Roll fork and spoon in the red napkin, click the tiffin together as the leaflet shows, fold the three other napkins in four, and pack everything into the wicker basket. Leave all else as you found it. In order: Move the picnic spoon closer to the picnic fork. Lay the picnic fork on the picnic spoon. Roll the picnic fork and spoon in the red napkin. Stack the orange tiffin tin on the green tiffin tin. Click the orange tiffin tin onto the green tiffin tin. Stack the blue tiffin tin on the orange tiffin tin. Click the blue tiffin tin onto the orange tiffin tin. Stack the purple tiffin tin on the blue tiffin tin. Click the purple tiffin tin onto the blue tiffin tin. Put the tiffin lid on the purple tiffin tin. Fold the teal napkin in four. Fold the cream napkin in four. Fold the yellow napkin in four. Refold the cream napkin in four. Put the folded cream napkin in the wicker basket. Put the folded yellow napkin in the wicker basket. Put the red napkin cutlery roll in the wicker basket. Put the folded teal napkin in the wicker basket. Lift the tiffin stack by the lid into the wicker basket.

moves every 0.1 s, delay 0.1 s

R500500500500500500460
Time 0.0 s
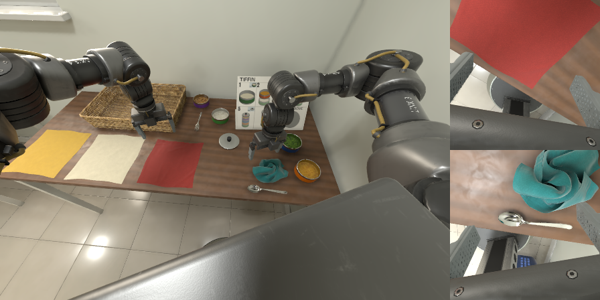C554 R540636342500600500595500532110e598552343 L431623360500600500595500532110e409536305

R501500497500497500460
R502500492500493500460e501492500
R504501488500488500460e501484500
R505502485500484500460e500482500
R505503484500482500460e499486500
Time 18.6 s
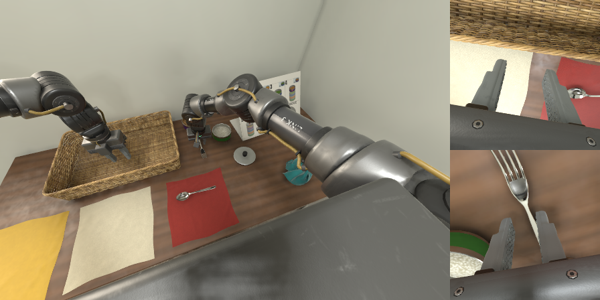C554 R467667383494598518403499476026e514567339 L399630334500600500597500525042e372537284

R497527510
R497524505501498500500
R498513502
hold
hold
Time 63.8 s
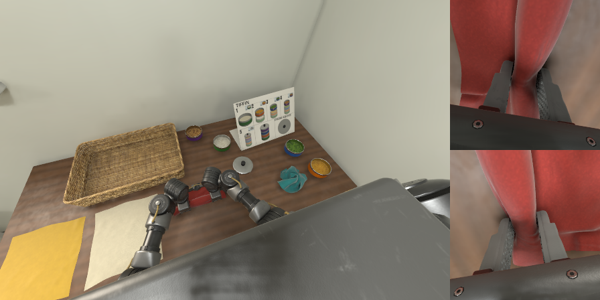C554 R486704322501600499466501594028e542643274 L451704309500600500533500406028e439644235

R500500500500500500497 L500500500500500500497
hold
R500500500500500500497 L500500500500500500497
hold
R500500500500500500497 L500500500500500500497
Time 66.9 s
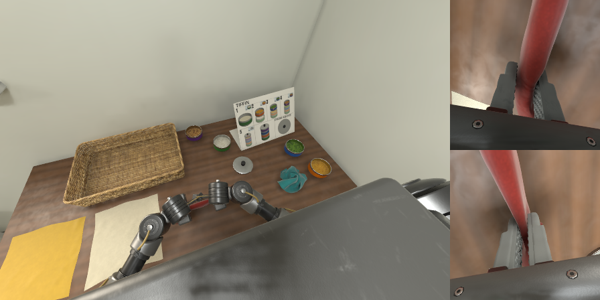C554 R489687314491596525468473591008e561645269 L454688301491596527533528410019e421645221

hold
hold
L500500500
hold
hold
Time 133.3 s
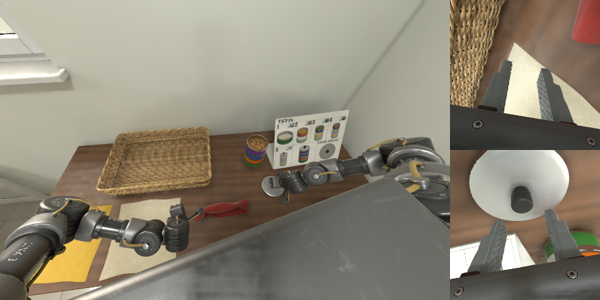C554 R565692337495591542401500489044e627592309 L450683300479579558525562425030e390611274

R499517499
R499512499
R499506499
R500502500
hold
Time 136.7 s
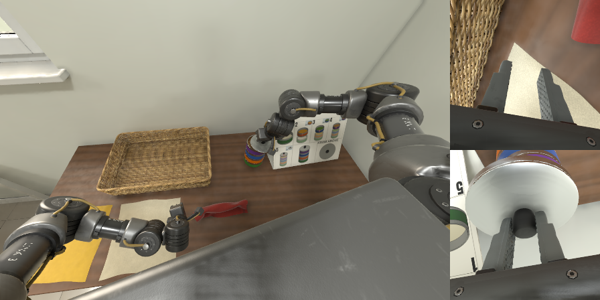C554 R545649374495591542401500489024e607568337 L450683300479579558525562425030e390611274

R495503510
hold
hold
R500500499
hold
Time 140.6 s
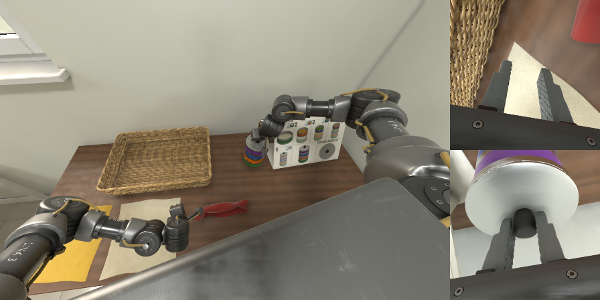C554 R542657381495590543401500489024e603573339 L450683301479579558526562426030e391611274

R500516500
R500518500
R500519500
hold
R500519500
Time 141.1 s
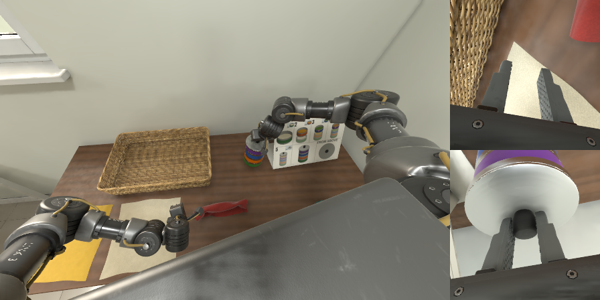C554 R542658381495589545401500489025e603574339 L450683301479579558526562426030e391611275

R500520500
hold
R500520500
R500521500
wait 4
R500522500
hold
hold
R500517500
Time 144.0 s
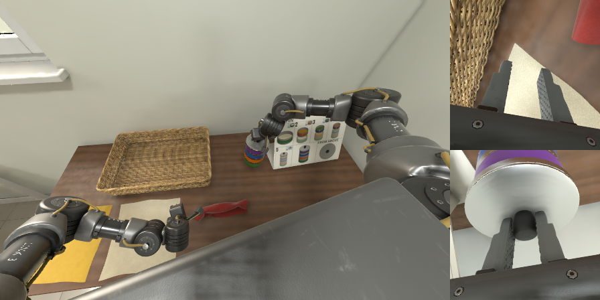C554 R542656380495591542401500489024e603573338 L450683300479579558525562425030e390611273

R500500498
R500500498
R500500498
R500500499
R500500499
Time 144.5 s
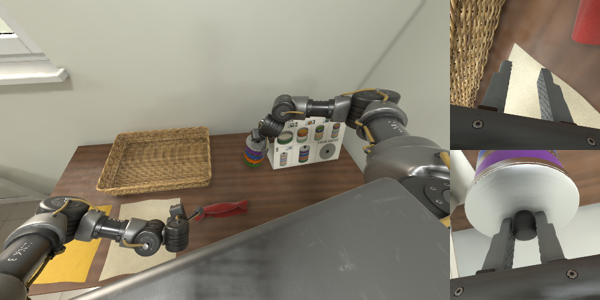C554 R542658380495591542401500489024e603573337 L450683300479579558525562425030e390611273

R499501499
R500502499
R500503499
hold
hold
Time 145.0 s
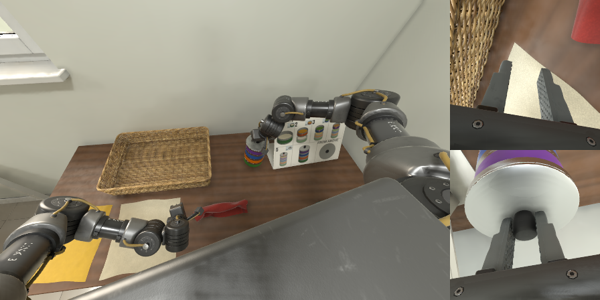C554 R542658380495590542401500489024e603574338 L450683300479579558525562425030e390611274

R500500500
hold
hold
hold
R500500500500500500524
hold
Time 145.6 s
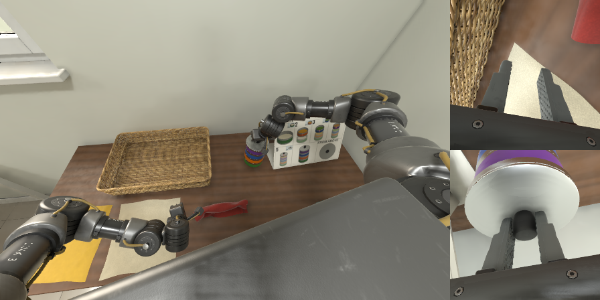C554 R543658380495590542401500489024e603574338 L450683300479579558525562425030e390611274

hold
hold
hold
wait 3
R500489498501500500500
R500478493
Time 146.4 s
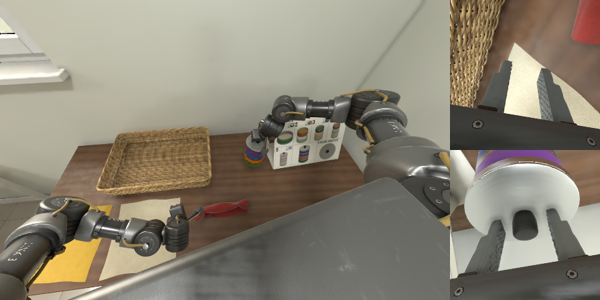C554 R543658380495591542401500489048e603574337 L450683300479579558525562425030e390611274

R501473483502502501500
R500475473503504502500
R499484463504507504500e499484504
R498494455503509505500e489480510
R495500454502510506500e476480516
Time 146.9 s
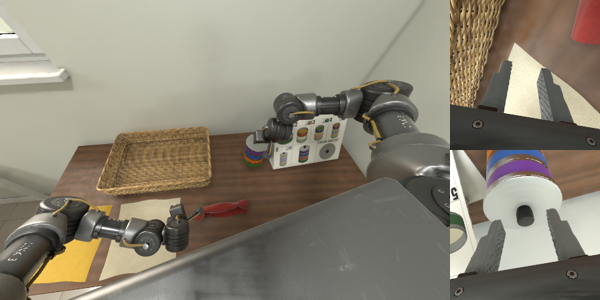C554 R542646366494588548400496496048e605567338 L450683300479579558525562425030e390611274

R493502457501512507500e460482520
R492505463501514508500e448484523
R492508469500515508500e438486521
R492511473499516508500e429491517
R493515475499516509500e419496512
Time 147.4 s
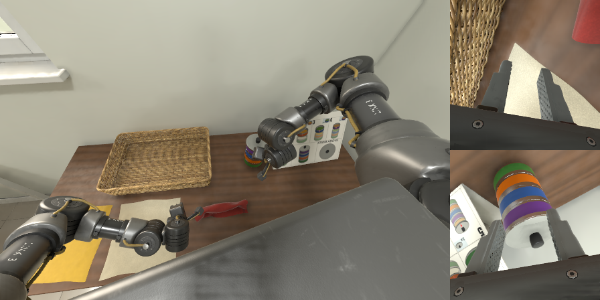C554 R539649346493586551404481520048e583559348 L450683300479579558526562425030e390611274

R493518479500516509500e416503505 Le500500500
R493519483500516508500e422509498
R492516488500513507500
R495514493500509505500
R498507497500505503500
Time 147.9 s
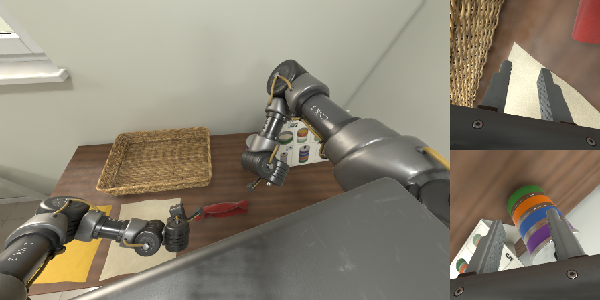C554 R535658337494585552416467543048e546561350 L450683300479579558526562425030e391611274

hold
hold
hold
hold
B499500505
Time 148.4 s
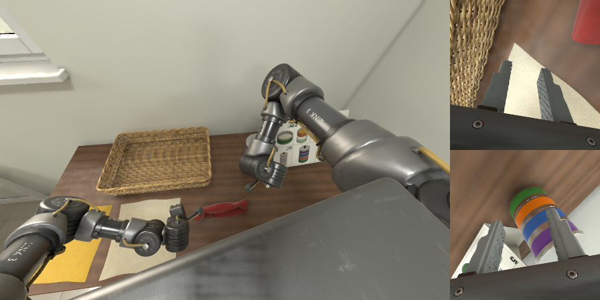C554 R534659336494585553418466546048e542563349 L450683300479579558526562425030e391611274

B498500513
R500500500 B497500523
L499500499 B496500533
B495500542
R498500500 B494500549
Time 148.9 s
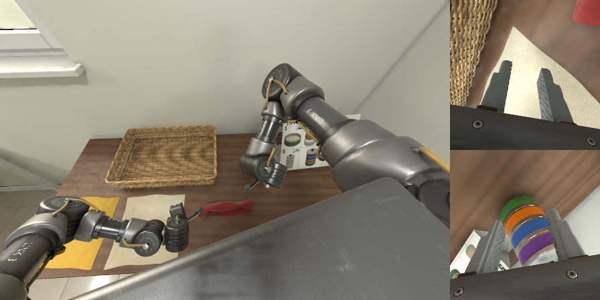C554 R534659336494585552418466545048e544563348 L450683300479579558525562425030e391611275

B493500556
B492499564
R500499499 L500499499 B491499570
B490499574
L499500499 B489499579
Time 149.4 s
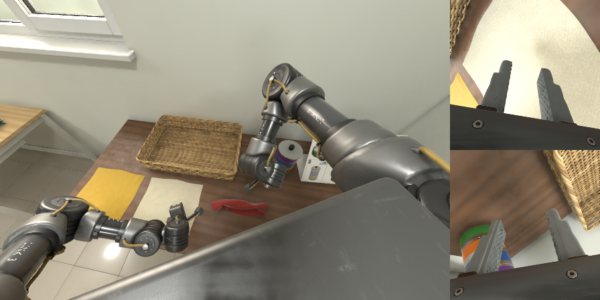C554 R534659336494585552418466546048e542563349 L450683300479579558525562425030e390610273

B489499582
R500500500 B489499584
R500500500 B489499584
B489499584
B489499583
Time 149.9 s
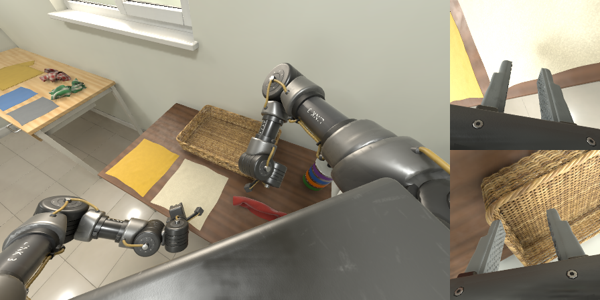C554 R534659336494585552418466546048e546563348 L450683300479579558525562425030e392610277

B489499581
B489499576
B490499571
B491500565
B492500560
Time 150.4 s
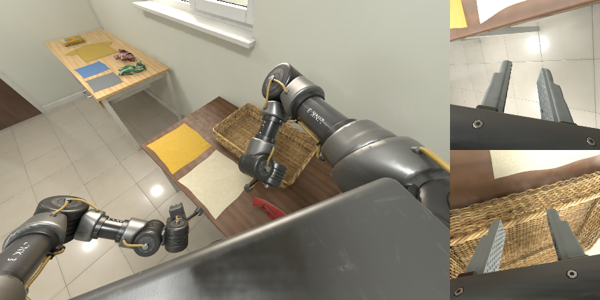C554 R534659336494585553418466546048e542563349 L450683300479579558526562425030e390610274

B493500552
R501500500 B494500544
B495500535
L501500500 B497500525
B498500515
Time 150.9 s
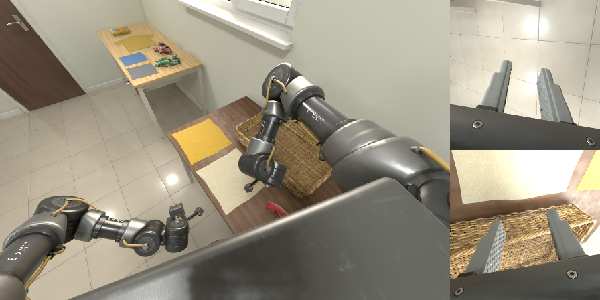C554 R534659336494585553418466546048e544563349 L450683300479579558526562425030e391610275

R502501500 L502500502 B498500506
B492500501
B480500499
L500499497 B466500500
B454500503
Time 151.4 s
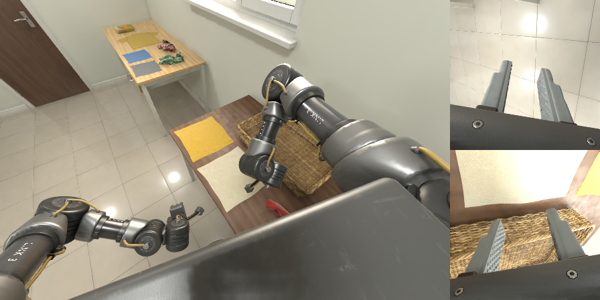C554 R535660335494585552418467546048e542563348 L450683299479579557526561425030e391611273

B446500504
B442499504
B443499503
B449499501
B457499500
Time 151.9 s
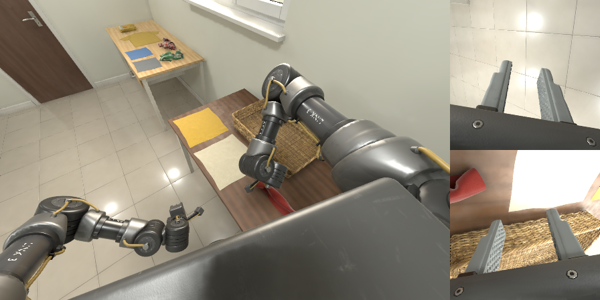C554 R534659337494585553418466545048e541564353 L450683301479579558525562426030e389611277

B469499500
B484499499
L499501503 B496499496
B500499489
B499500480
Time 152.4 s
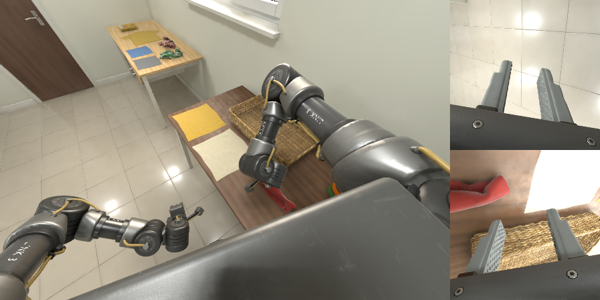C554 R534659337494585553418466545048e541564350 L450683301479579558525562426030e390611274

B497500471
B496500463
R503498497 B495500455
L501500500 B494500448
B494500442
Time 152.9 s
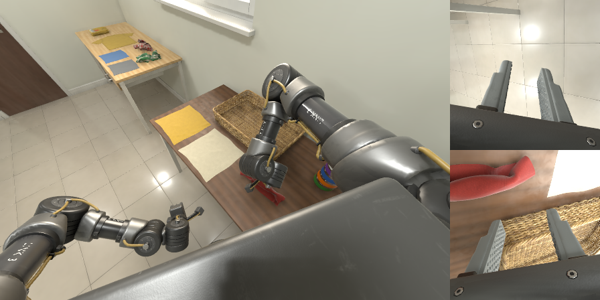C554 R535659336494585553418466545048e539564351 L450683301479579558525562426030e389611272

B493500436
R501500499 B492500431
B492500425
B492500423
R501500500500501500500 B491500421
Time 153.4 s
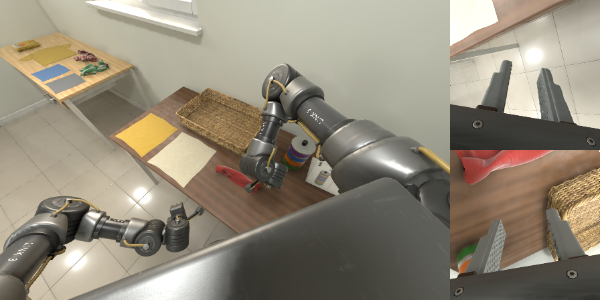C554 R535659336494585553418466545048e542564349 L450683300479579558525562425030e390611274

B491500419
L500500500 B491500417
B491500418
B491500419
B491500421
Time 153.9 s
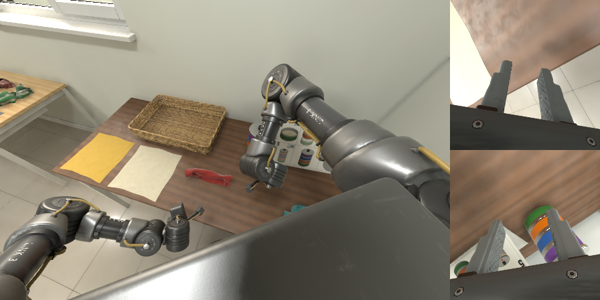C554 R535659336495585552418466546048e538564350 L450683300479579558525562425030e389611270

B492500426
B492500430
B493500435
R499500500 B494500441
B494500449
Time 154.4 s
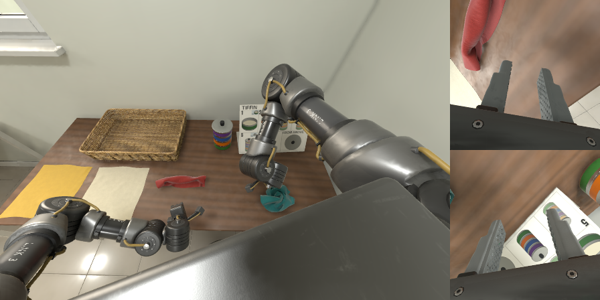C554 R535659336494585553418466546048e539564350 L450683300479579558525562425030e389611271

R499500500 L499500500 B495500457
B496500465
B497500474
B498500483
R498500500500499500500 L499500499 B499500492
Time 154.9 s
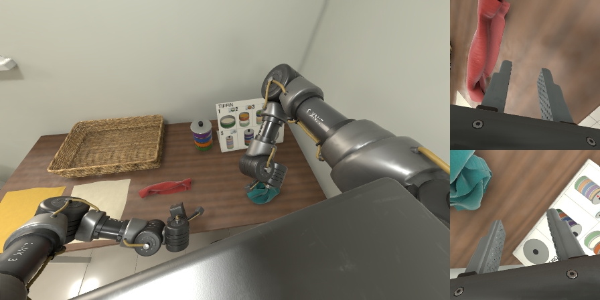C554 R535659336494585553418466546048e541564349 L450683300479579558525562425030e390611273

hold
L499500500
R500499500
hold
hold
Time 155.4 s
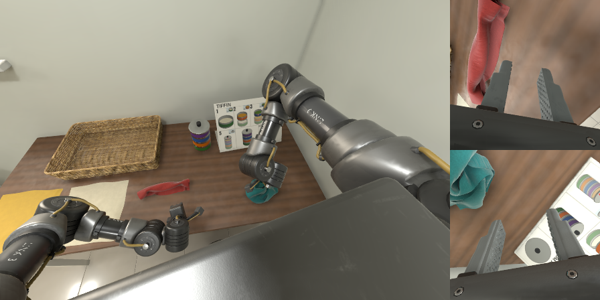C554 R534659336494585553418466545048e542564349 L450683300479579558526562425030e391611274

hold
B500500494
B500500480
B500500462
R502500500 L502499501 B500500447
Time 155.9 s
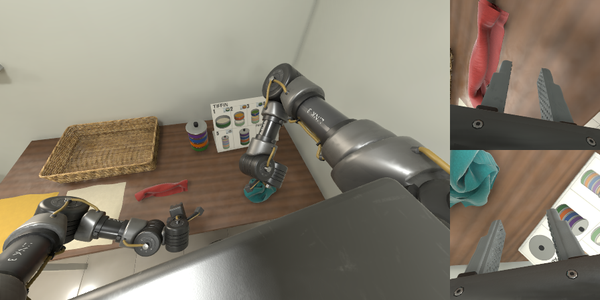C554 R535659336494585553418466546048e541563350 L450683300479579558526562425030e390611272

B500500438
R503500500 B500500435
B500500439
B500500448
R498500499 B500500460
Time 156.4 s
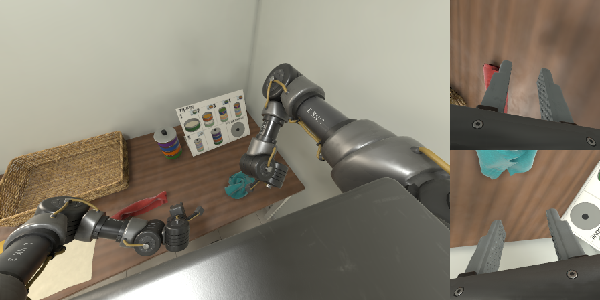C554 R535659336494585552418466546048e539563350 L450683300479579558525562425030e389611271

B500500477
R498500500
hold
R498499500 L498500499
L499500499
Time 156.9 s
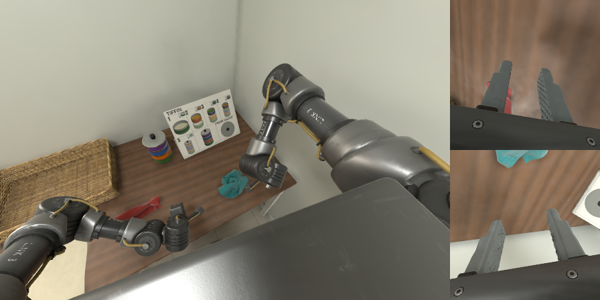C554 R534659336494585552418466545048e542564349 L450683300479579558526562425030e390611273

hold
hold
hold
hold
hold
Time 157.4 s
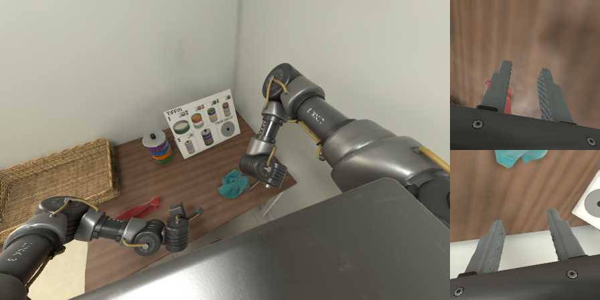C554 R534659336494585552418466545048e542563349 L450683300479579558525562425030e390611274

hold
Le496504492
Le493508486
Le494509485
Le496510485
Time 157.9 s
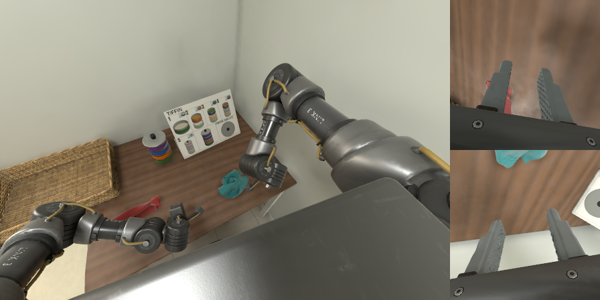C554 R534659336494585552418466546048e542563349 L450683300479579558525562425030e389612271

Le498510486
Le500511486
Le502511486
Le503512487
Le505512487
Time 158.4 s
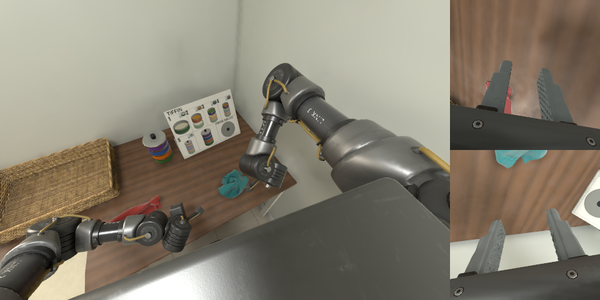C554 R534659336494585552418466545048e542563349 L450683300479579558526562425030e388618263

Le507513487
Le509514487
Le510514487
Le512515486
Le514515486
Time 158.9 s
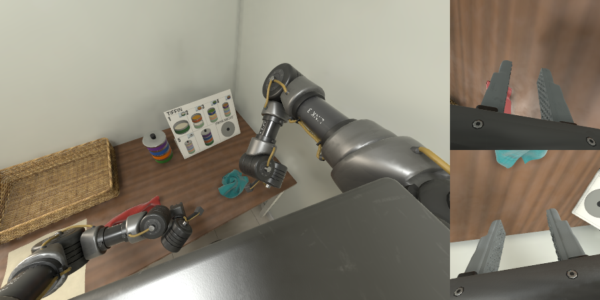C554 R534659336494585552418466546048e542563349 L450683300479579558526562425030e392625256

L502500501499500500514e515515487
L507500506497499497500e513512488
L512500512494498494500e515513487
L519499518492497490500e527519482
L524499522490496488500e543524478
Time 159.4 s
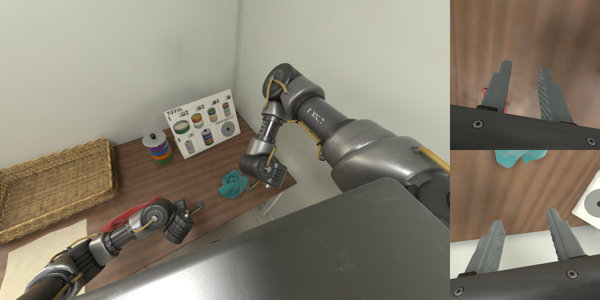C554 R534659336494585552418466546048e543563349 L454683304483584552531555422030e399632249

L527499524489496488500e559524480
L528500525489496488500e567517490
L530500526489497487500e567508505
L532501527490498487500e557499518
L536504528491500488500e536491530
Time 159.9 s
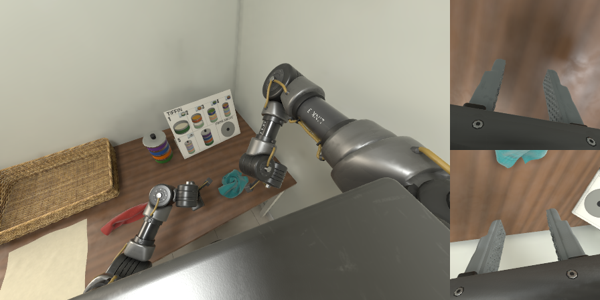C554 R534659336494585553418466545048e542564349 L468683317502595532546528416044e430642242

L538507530492502488500e515485539
L538509529492503488500e502481542
L536511526493503489500e499479541
L529510521495502491500e500482532
L521507515497501494500
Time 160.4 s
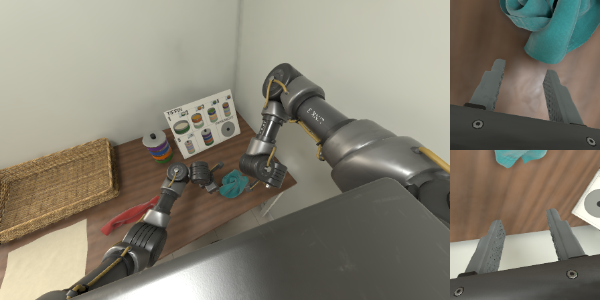C554 R534659336494585552418466546048e542563349 L490689332524596516546503411044e441632265

L511503507499501496500
hold
L499500500500500500500
L499500500
hold
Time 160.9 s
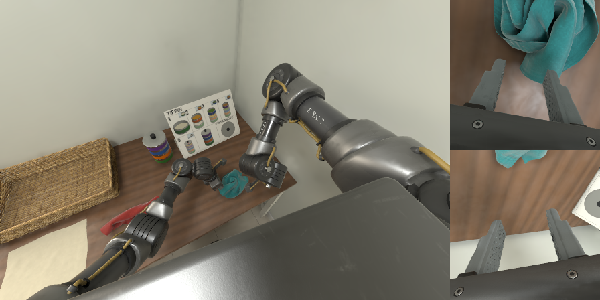C554 R534659336494585553418466545048e542563349 L493690334528595514546500411044e441630267

L500501500
L501505500
L501510500
L500515500499500499500
L500518501
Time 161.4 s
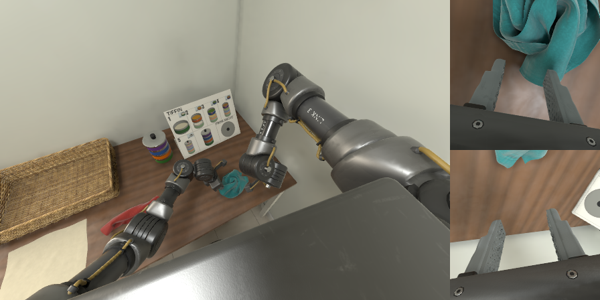C554 R534659336494585552418466546048e542563349 L493693334528595514546500411044e441630268

L501519501
L500517500500501500500
L500514500
L500510500500500500500
hold
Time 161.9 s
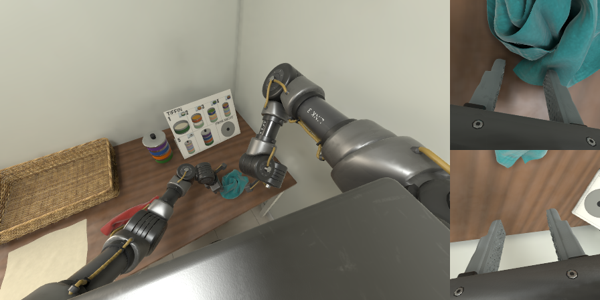C554 R534659336494585552418466545048e542563349 L493702335528595512545498411044e440629269

L500501500
hold
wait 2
L500501500
L500502500
L500502500
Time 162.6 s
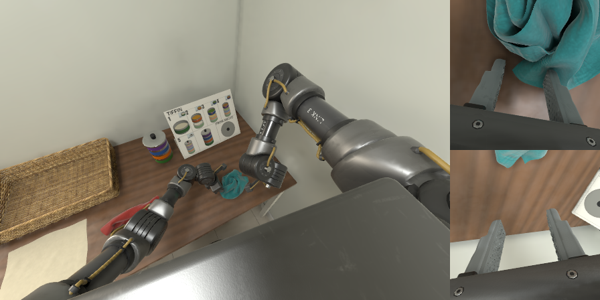C554 R534659336494585552418466545048e542563349 L493703335528595513545498411044e440629269

L500502500
L500503499
hold
L500502499
hold
hold
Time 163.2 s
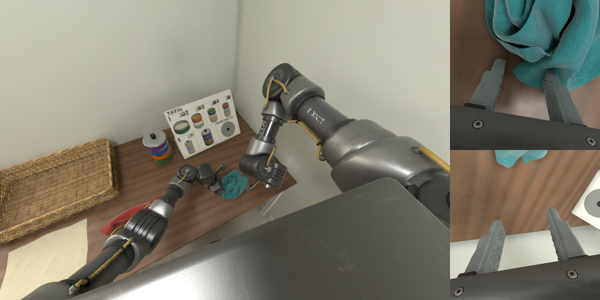C554 R534659336494585553418466545048e542563349 L493703335528595513545498411044e440629269

L500502499500500500496
hold
hold
L500502500500500500496
hold
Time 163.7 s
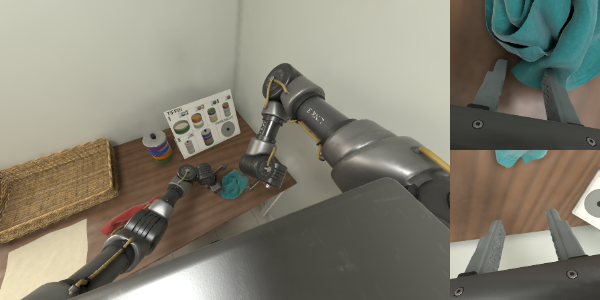C554 R534659336494585553418466545048e542563349 L493703335529595512545498411036e440629269

L500502500500500500496
hold
L499502500501499501496
hold
L499502500500500500496
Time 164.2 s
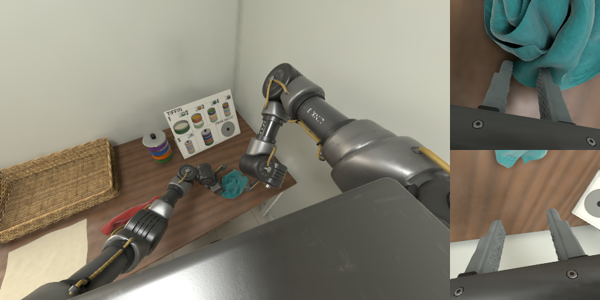C554 R534659336494585553418466545048e542563349 L493703335528595513545499411029e440629269

hold
L499502500500500500496
hold
L499502500500500500496
hold
